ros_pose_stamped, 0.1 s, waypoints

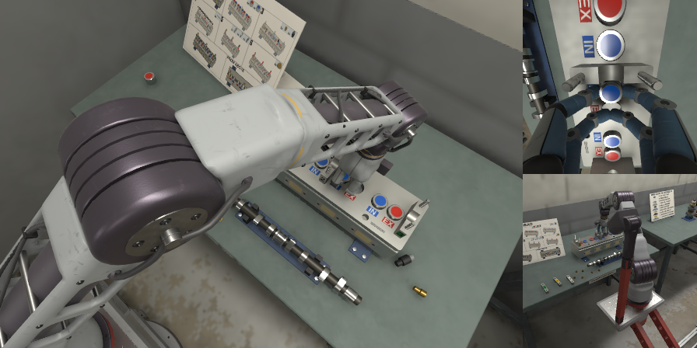R 898 -218 1011, 0 0 -100, 100 0 0, 29, tips 19 -20 147, 18 24 147, -18 6 142, -18 -6 142. Base. Camera 558 -249 1639, 32 28 -91, 65 -76 -1
pose: {position: {x: 0.8979, y: -0.2181, z: 1.0110}, orientation: {x: 0.706, y: 0.708, z: 0.001, w: 0.000}}
gripper: {position: 0.0286}
thumb: {thumb_x: 0.0186, thumb_y: -0.0204, thumb_z: 0.1469}
index: {index_x: 0.0184, index_y: 0.0242, index_z: 0.1468}
middle: {middle_x: -0.0184, middle_y: 0.0059, middle_z: 0.1419}
ring: {ring_x: -0.0184, ring_y: -0.0059, ring_z: 0.1419}
base: {forward: 0.0000, left: 0.0000, turn_left: 0.000}

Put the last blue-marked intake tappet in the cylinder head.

pose: {position: {x: 0.8981, y: -0.2182, z: 1.0112}, orientation: {x: 0.706, y: 0.708, z: -0.001, w: 0.001}}
gripper: {position: 0.0306}
thumb: {thumb_x: 0.0186, thumb_y: -0.0213, thumb_z: 0.1469}
index: {index_x: 0.0184, index_y: 0.0251, index_z: 0.1467}
middle: {middle_x: -0.0184, middle_y: 0.0069, middle_z: 0.1418}
ring: {ring_x: -0.0184, ring_y: -0.0068, ring_z: 0.1418}
base: {forward: 0.0000, left: 0.0002, turn_left: 0.000}
